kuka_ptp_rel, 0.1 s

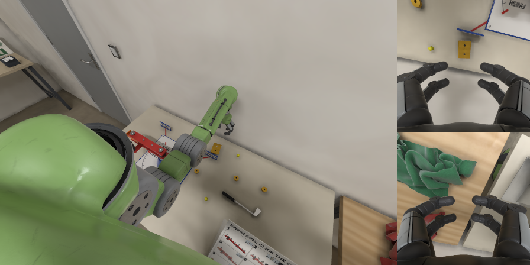R joints 72 -2 71 34 135 127 -46, 227 -645 194, 0 0 -100, -31 95 0, 28, tips 18 -22 130, 18 22 130, -18 22 130, -18 -22 130. L joints 0 20 47 36 46 -129 -34, 614 197 206, 0 0 -100, -17 99 0, 56, tips 18 36 137, 18 -36 136, -18 -36 137, -18 36 137. Torso joints 831. Base. Camera 99 35 870, 52 31 -79, 51 -86 0

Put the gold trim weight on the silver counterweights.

R: PTP_REL {A1 -0.05, A2 0.18, A3 -0.16, A4 -0.09, A5 0.01, A6 -0.06, A7 0.09}
R: GRIP(28.4)
L: PTP_REL {A1 -0.15, A2 0.36, A3 -1.73, A4 0.18, A5 -1.22, A6 1.91, A7 -1.06}
L: GRIP(56.3)
